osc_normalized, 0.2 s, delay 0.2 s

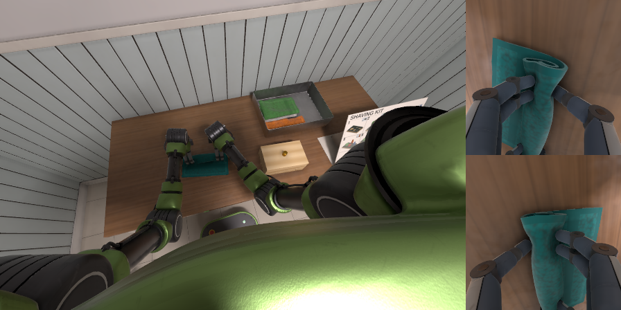R 492 -71 24, -28 5 -96, -94 18 28, 33, tips 0 -25 145, 12 25 146, -12 25 146. L 520 88 24, -28 2 -96, 96 -9 -28, 21, tips 0 18 143, 12 -20 145, -12 -20 145. Base. Camera 92 -19 860, 41 -13 -90, -31 -95 0

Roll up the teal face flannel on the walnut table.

[-0.003, -0.003, 0.001, -0.013, -0.029, 0.000, 0.65, 0.000, 0.011, 0.000, 0.000, -0.014, 0.000, 0.000, -0.013, 0.000, -0.005, -0.004, 0.000, -0.013, -0.025, 0.000, 0.83, 0.000, -0.013, -0.005, 0.000, 0.011, -0.005, 0.000, 0.011, -0.005, 0.000, 0.000, 0.000]
